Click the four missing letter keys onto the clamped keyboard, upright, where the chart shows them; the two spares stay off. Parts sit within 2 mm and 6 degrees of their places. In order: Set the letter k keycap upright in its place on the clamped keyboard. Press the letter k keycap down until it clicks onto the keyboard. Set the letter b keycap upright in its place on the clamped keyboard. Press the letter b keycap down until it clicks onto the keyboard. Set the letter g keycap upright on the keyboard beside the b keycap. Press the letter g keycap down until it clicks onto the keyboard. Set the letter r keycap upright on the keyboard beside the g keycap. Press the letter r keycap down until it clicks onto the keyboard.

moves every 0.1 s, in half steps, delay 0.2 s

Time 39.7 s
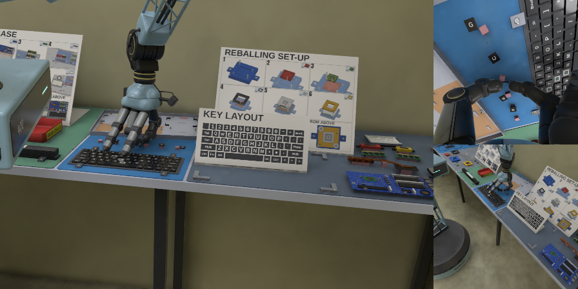C521 R455625567498600494456493410011t500480658i530625657m500514660r470625657e492476494

Rt500501500i500499500m500497499r500499500
Ri500502499m500499500r500503497
Rt500501499i500501500m500498499
Rt500503499i500497503m500496498r500503497
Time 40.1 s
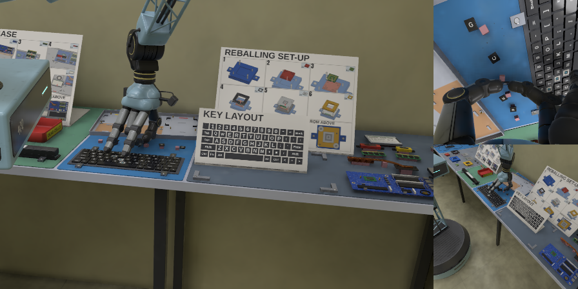C521 R455625567498600494456493410009t500482658i530624657m500514660r470619662e492476494

Rt500503498i500492507m500495497r500498502
Ri500491508r500495504
Rt500504498i500493505r500495504
R502498501i500495503r500495503
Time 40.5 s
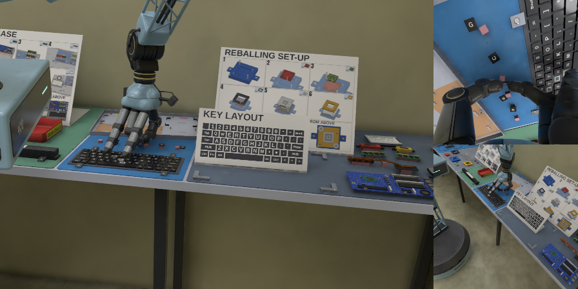C521 R455625567498600494456493410009t500482658i530617664m500514660r470617664e492476494

R504496501i500496503r500496503
R506492502i500493504r500497502
R508492502i500493504r500495503
R506492502i500496502r500497502
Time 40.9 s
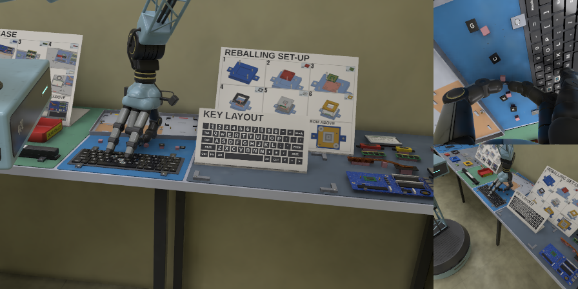C521 R456624568498600494456493410009t500482658i530611668m500514660r470612667e492476493

Ri500495503r500497502
Ri500494503r500496502
Rr500497501
hold
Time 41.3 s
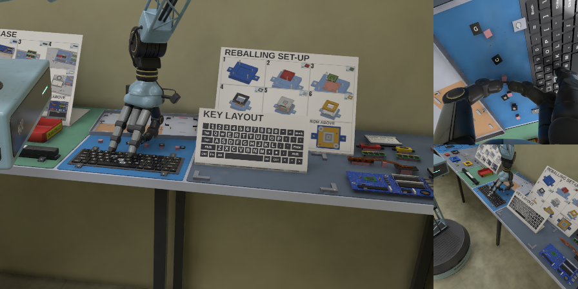C521 R457623568498600494456493410009t500482658i530603672m500514660r470607670e492476493

R503502499499500502500r500496502
R505504497497500503500
R507504498495500503500
R505504497495500503500
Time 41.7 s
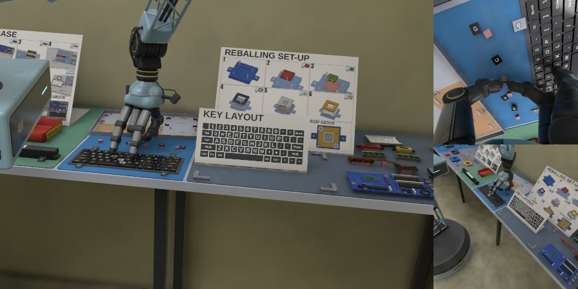C521 R457623568496600493457492410009t500482658i530600674m500514660r470603672e493477493

R505504497495502503500
R507504498
R505504497500500500500
R503502497
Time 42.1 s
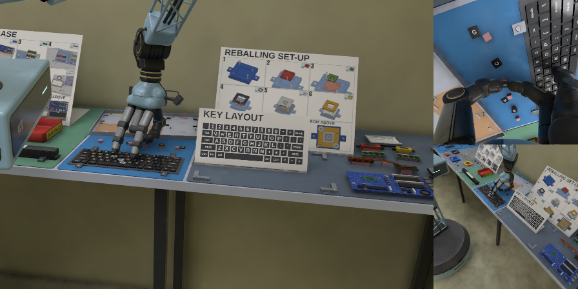C521 R458624567495599490456488411008t500482658i530600674m500514660r470601673e494479493

hold
Rt500500501i500517489m500503502r500516490
R500500500
Ri500516489r500516489
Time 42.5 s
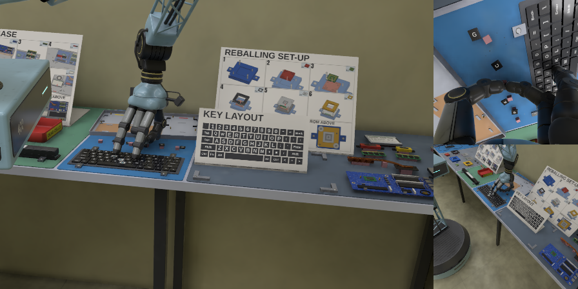C521 R459625567495599490456489411001t500485656i530603672m500510658r470604672e494479492

Ri500511492r500512490
hold
R500496500500502500500t500497500i500505496m500503500
R501486498503508499500t500494500i500504497m500506500
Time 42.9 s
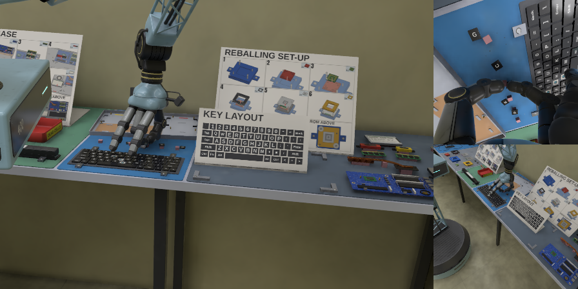C521 R459625567495599490456489411005t500485658i530621660m500513660r470623659e494479492

R499480497503516497500t500492500m500508500
R499482496506530496500
R499488496510542495500
R497490495513550494500
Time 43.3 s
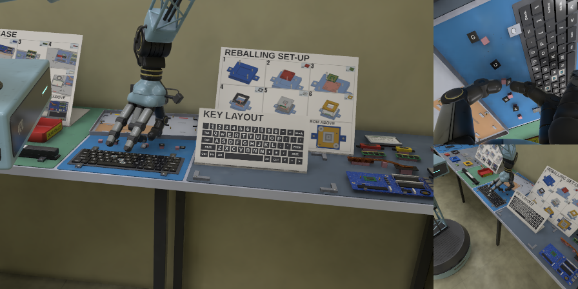C521 R459622567496600493445492417018t500478658i530625657m500520660r470625657e493474491

R500490494515556494500
R497492495516558497500
R498494493516556497500
R498494493515554499500
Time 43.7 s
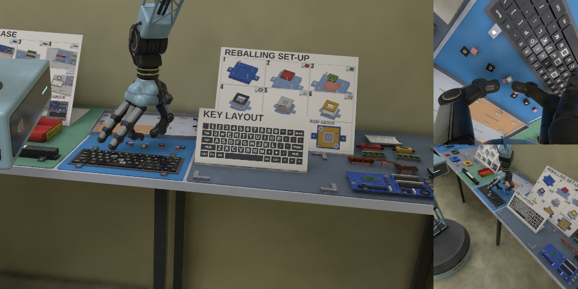C521 R459620566500600504416502445021t500477657i530625657m500521660r470625657e486463491

R497494495516552501500
R497496495516548503500
R497496495516544503500
R497498495514538502500
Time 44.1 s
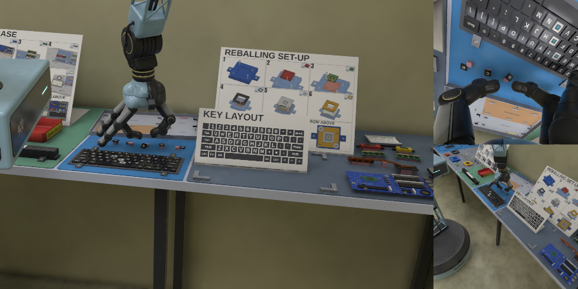C521 R459619565504599515402507482021t500477657i530625657m500521660r470625657e475453494

R497498495510528501500
R499498497508522502500
R499500496508520502500
R497500495508520502500e472490510
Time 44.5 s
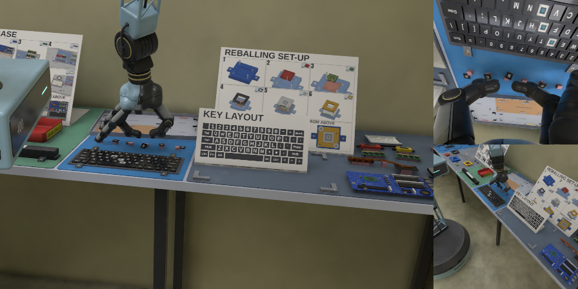C521 R458619565506597522400505505021t500477657i530625657m500521660r470625657e463447498

R496500494508518502500e528508486
R498508493506514502500e580528467
R498510493504510501500e602546458
R498502499504508501500e607552449
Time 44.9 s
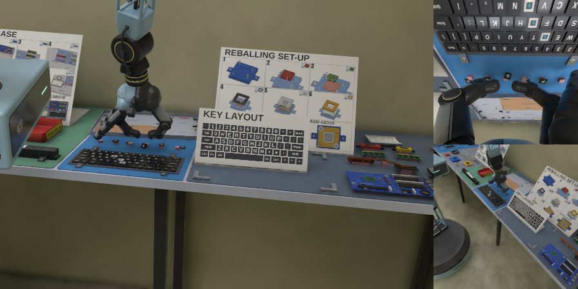C521 R458619563508596526402503519021t500477657i530625657m500521660r470625657e466448497

R503492503506506502500e603554441
R502496501506506502500e593558446
R499502497504506501500e583564453
R499502497504506501500e576566455
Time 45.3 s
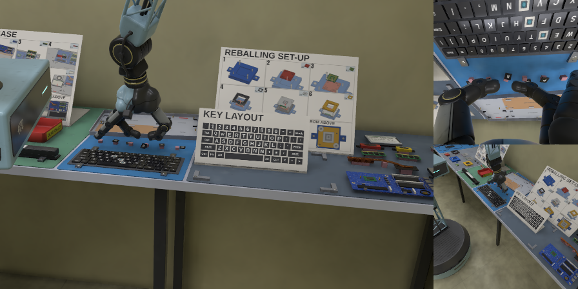C521 R458619564509595528403502524021t500477657i530625657m500521660r470625657e487459486

R501498498506506502500e570566453
R501500498506506502500e565570456
R498502499504506501500e557570462
R500500500504508501500e552572462
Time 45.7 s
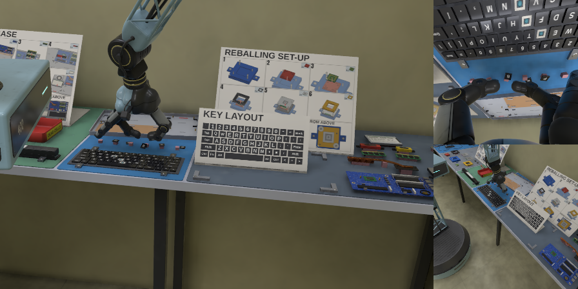C521 R457619563509595531404500529021t500477657i530625657m500521660r470625657e502473476

R500500500504508499500e547572465
R499502497504506499500e542572467
R498502499504506501500e538572466
R500500500506506502500e535574465
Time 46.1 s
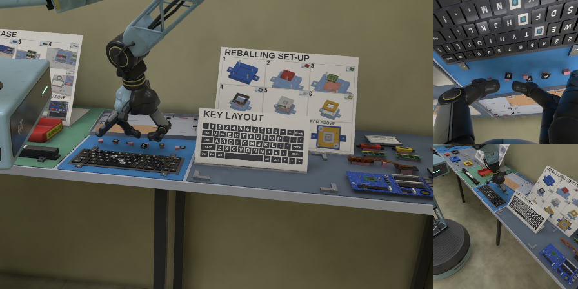C521 R457619563511594532406499534021t500477657i530625657m500521660r470625657e512488469

R499502497506508502500e536590461
R497502497508510502500e536612455
R499502497508512501500e532622454
R499502497508512501500e525624456
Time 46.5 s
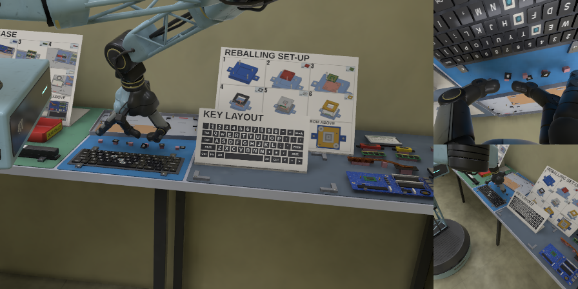C521 R457619563511593535408496539021t500477657i530625657m500521660r470625657e520507460

R496504499508510502500e516616459
R497504497508510502500e505614464
R497504497510512501500e499616464
R497502497510514501500e493620462
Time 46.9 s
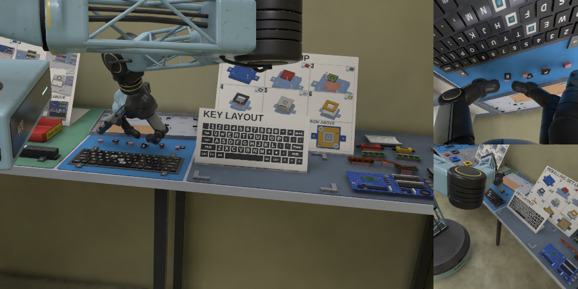C521 R456620563512591539412492546021t500477657i530625657m500521660r470625657e523532451

R497506497510514503500e486618466
R496504499506510502500e488580479
hold
hold
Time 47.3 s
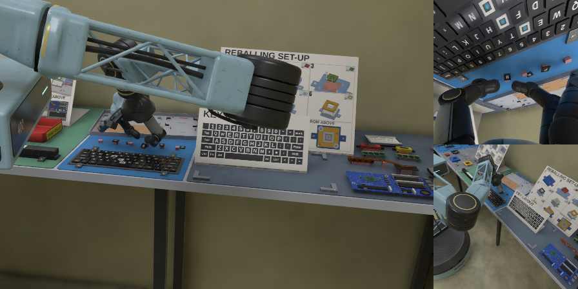C521 R456620562514589543416487553021t500477657i530625657m500521660r470625657e521554444

R500500500
hold
R497504503e496518499
R496510507503500499500e490534499
R497516510e487540500
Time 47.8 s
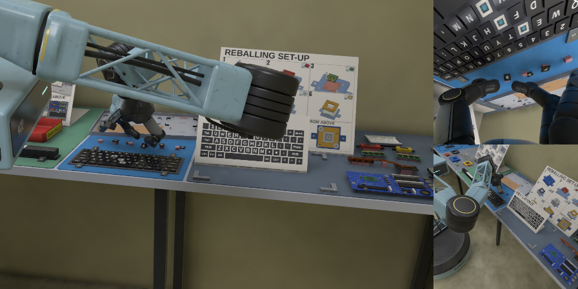C521 R456620563515589543416488553021t500477657i530625657m500521660r470625657e520556445

R497516510e487540500
R499514508500498500500e489538496
R500512506e487538496
R501510504e490526497
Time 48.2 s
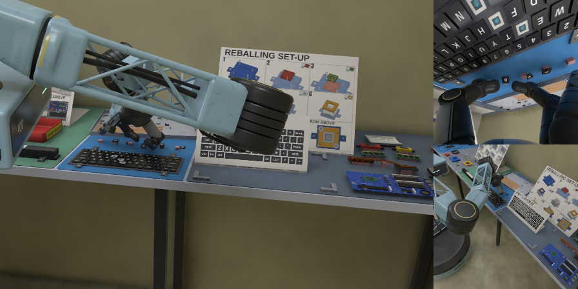C521 R455623565515589544416487553021t500477657i530625657m500521660r470625657e518564445

R501508503
R501504503
hold
R500502500
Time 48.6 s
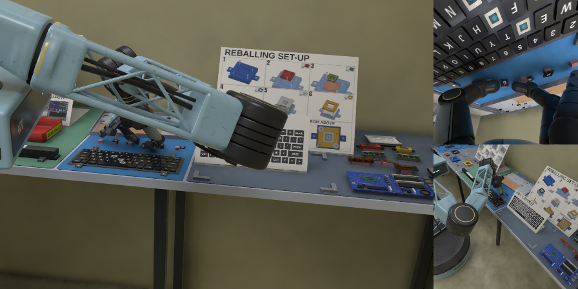C521 R455625566514589544416488553021t500477657i530625657m500521660r470625657e517568444

hold
hold
hold
Rt500505500m500497500
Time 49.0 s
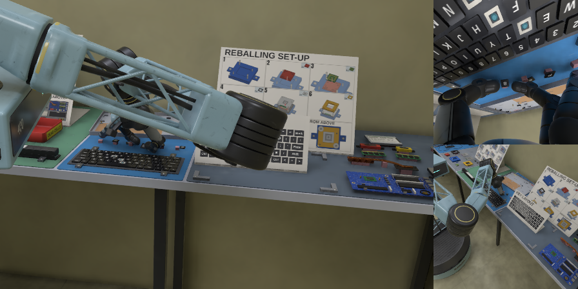C521 R455626566514589544416488553021t500477657i530625657m500521660r470625657e517568444

Rt500506500m500495500
hold
Rt500504500m500495500
Rm500496500
Rt500498500m500499500
Rt500500499i500498501m500497498r500498502
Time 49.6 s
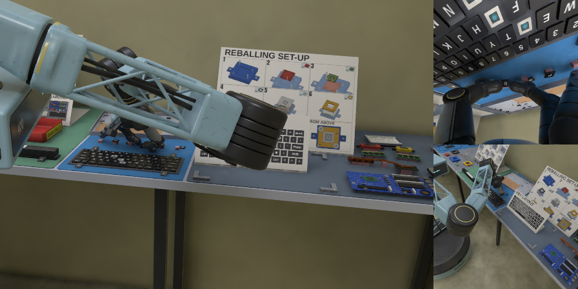C521 R455626566514589544416488553010t500483658i530625657m500516660r470625657e517568444

Rt500502499i500494505m500495498r500493506
Rt500503499i500493506m500495498r500493506
Ri500492506r500492506
Ri500492506r500492506
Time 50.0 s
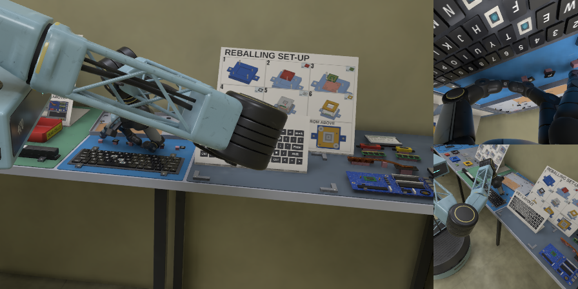C521 R455626566514589544416488553009t500482658i530621660m500514660r470621660e517568444

Ri500492506r500492506
R498498499i500492505r500492505
R498494499i500492505r500492505
R501488498i500492505r500492505
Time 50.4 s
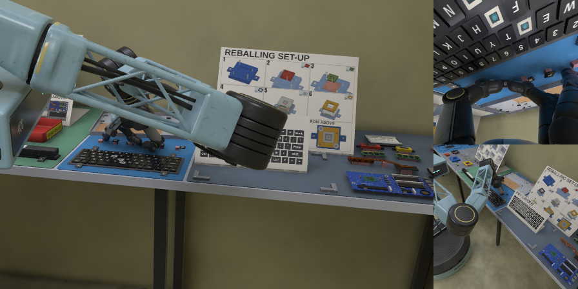C521 R455626566514589544416488553009t500482658i530612667m500514660r470612667e517568444

R501482498i500492505r500492504
R499478497
R499478497
R499482497
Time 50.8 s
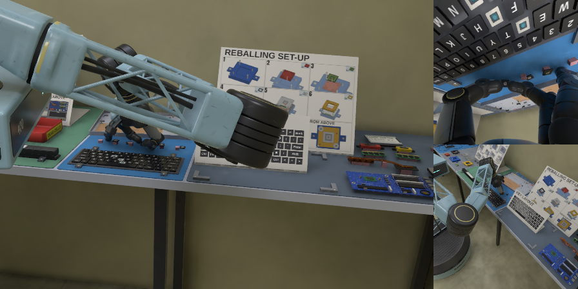C521 R455623565514589544416487553009t500482658i530603672m500514660r470602673e517566444

R501490498
hold
R500500500
hold
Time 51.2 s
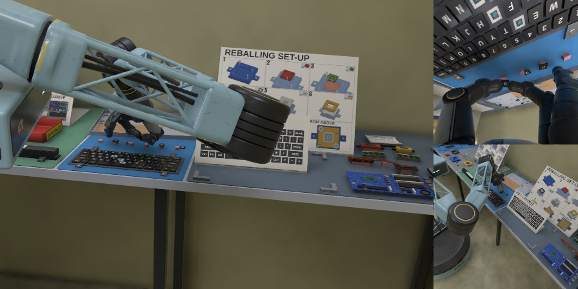C521 R455620565514589544416488553009t500482658i530601674m500514660r470600673e518565444

Ri500504498r500504498
hold
Ri500504498r500504498
Ri500504498r500504498
Ri500504498r500504498
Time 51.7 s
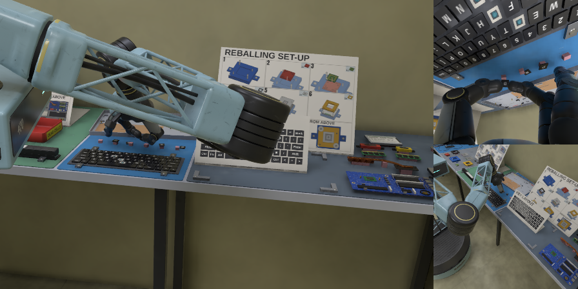C521 R455620565514589544416488553009t500482658i530607671m500514660r470605671e518565445

Ri500504497r500504498
Rr500504498
Rr500504497
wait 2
R499496491494498500500i500511492r500511492e499502504
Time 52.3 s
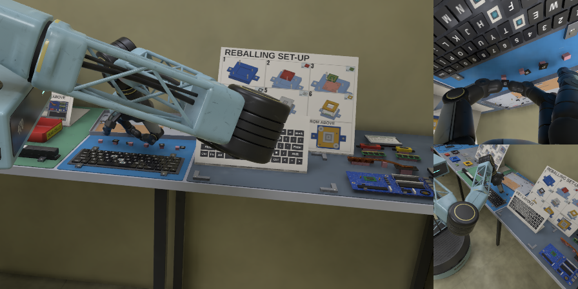C521 R455620565514589544416488553009t500482658i530610669m500514660r470609668e518565445

R495494482485494499500e496510507
R492492474480490502500i500511492r500509493e493514508
R491490470476488503500i500509493r500506495e498498514
R490490465472486503500
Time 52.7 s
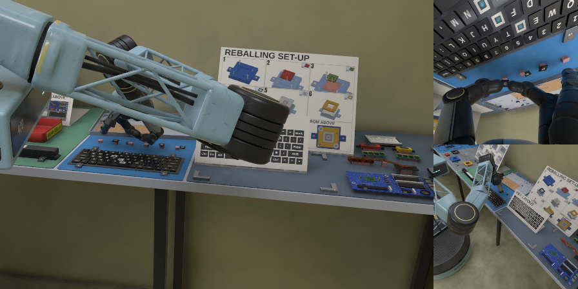C521 R454619562513591539414491551009t500482658i530619662m500514660r470619661e517567445

R490492461469484505500
R490494461468482507500
R488496460468480507500e508452526
R488498460468480507500e508450526
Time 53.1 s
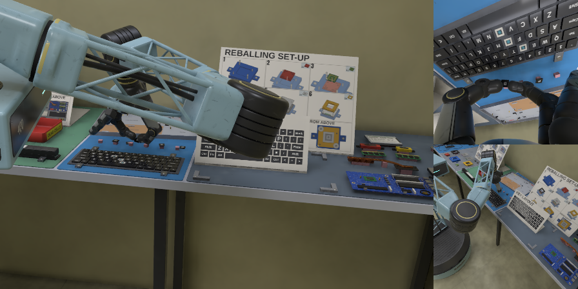C521 R452618554507598521409497542009t500482658i530625657m500514660r470623658e518561449

R488500460470480509500e504466520
R485502462472478510500e498486518
R486504464472478510500e496494520
R488506467476482509500e496492518
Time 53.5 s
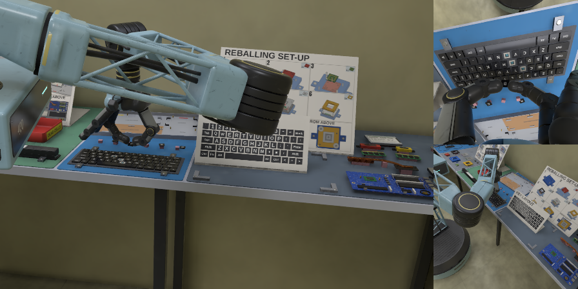C521 R449617545500600500404499528009t500482658i530625657m500514660r470623658e519554453

R490506472480484508500e501476517
R492504479483488507500e501476515
R493502483487492506500
R497502491492496504500
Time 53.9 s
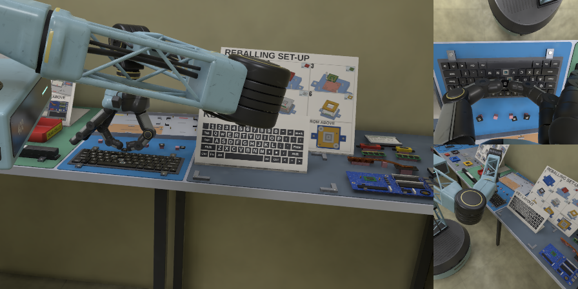C521 R446619538495599484401497514009t500482658i530625657m500514660r470623658e519551456

R499500496497498501500
hold
hold
hold
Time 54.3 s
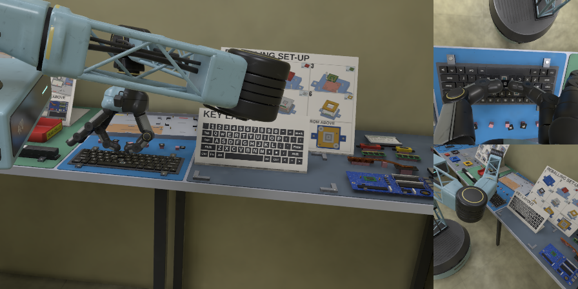C521 R445619536493598480401495511009t500482658i530625657m500514660r470623658e519551457

R500504500
R500510500
R501512498
R501510498
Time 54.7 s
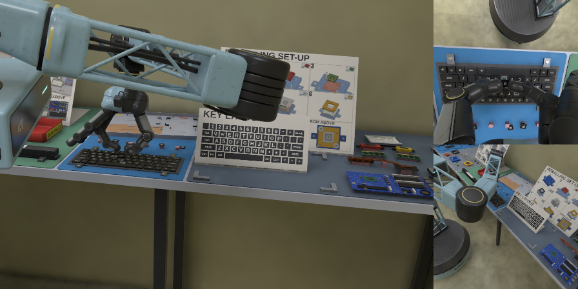C521 R445620536493598480401495511009t500482658i530625657m500514660r470623658e519551457

R501510498
R501510498
R501510498
R500510500
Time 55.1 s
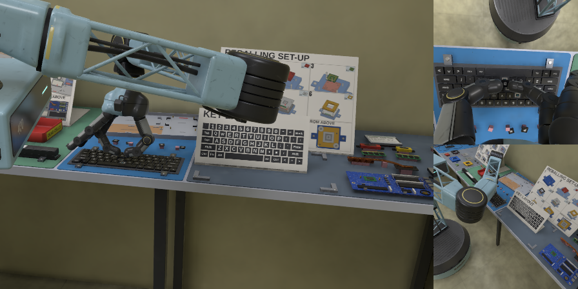C521 R446622536493598480401495511009t500482658i530625657m500514660r470623658e518552456

R500508500
R500508500
R500506500
R500506500
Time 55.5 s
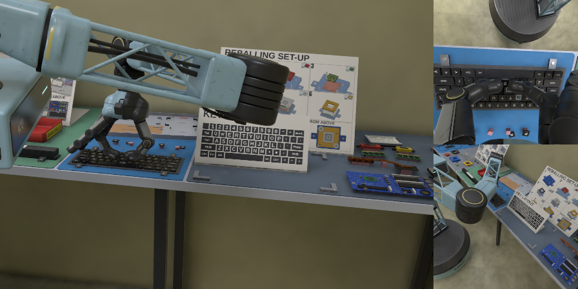C521 R446624536493598480401495511009t500482658i530625657m500514660r470623658e518553456

R498506499
hold
R500500500i500503497r500502499
hold
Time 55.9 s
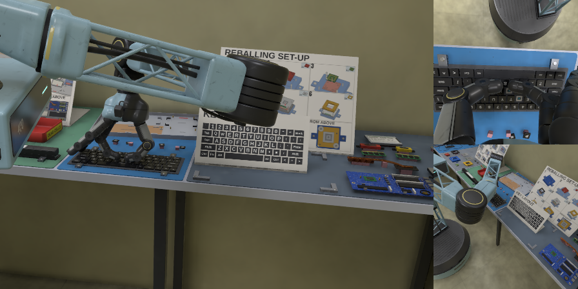C521 R446625536493598480401495511009t500482658i530625657m500514660r470623658e518553456

Ri500503497r500502498
Ri500503497
Rr500503497
Rr500504496
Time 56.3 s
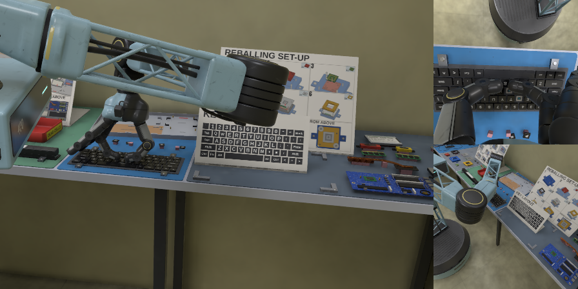C521 R446625536493598480401495511009t500482658i530626656m500514660r470623658e518553456

Rm500496498r500504497
Rt500501499i500501499m500498499r500500501
Rt500499500i500500501m500501500r500498502
hold
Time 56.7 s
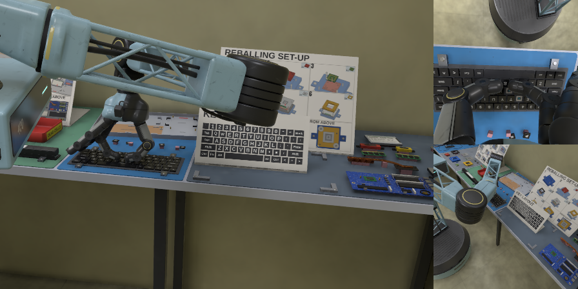C521 R446625536493598480401495511009t500482658i530627655m500514660r470625656e518553456

hold
Rt500498500i500499501m500502500
Rt500497500i500498502m500503500
Rt500496500
hold
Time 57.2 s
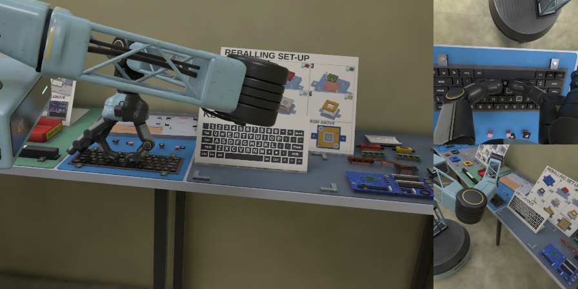C521 R446625536493598480401495511011t500481657i530625656m500516660r470622659e518553456

R500496500
R498492499
R492492498509500499500t500500501i500501500r500501499
R484496497520500498500t500501500i500502499
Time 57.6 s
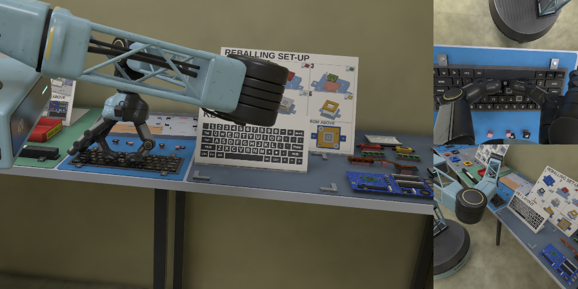C521 R446625536493598480401495511016t500478657i530624658m500518660r470622659e518552456

R478498495526500498500m500501500r500502498
R478500497528502497500
R484506499520502498500t500501500i500499501
R492510498508500501500r500503497
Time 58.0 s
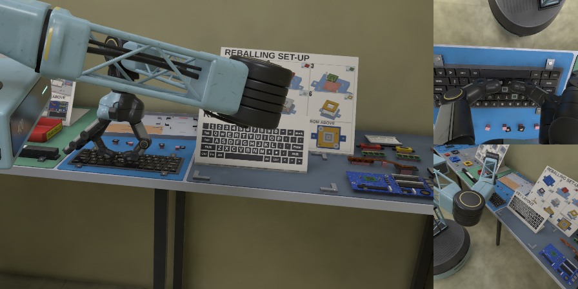C521 R442624536495600494401495511016t500479657i530625657m500518660r470622660e520554450

R500510500
R500508500r500504497
R500510500t500500501r500504496e497514497
R500510500t500499502r500503497
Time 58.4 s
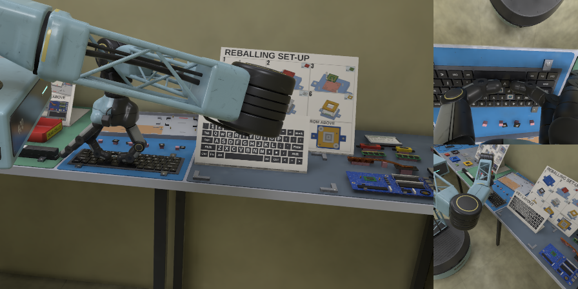C521 R441625536495600500401495511015t500480657i530624657m500519660r470622660e520555448

R500510500r500501499
R499512502t500499503
Rm500500501
Rt500498504
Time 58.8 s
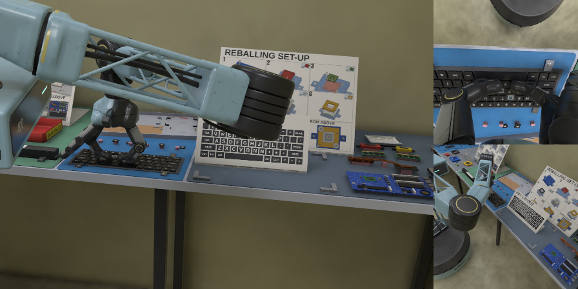C521 R441626536495600500401495511015t500481656i530624657m500519659r470625657e520556448

R497502501
R497490501
R498470499t500497504
R500450500t500499501
R500456500t500500499e506480502
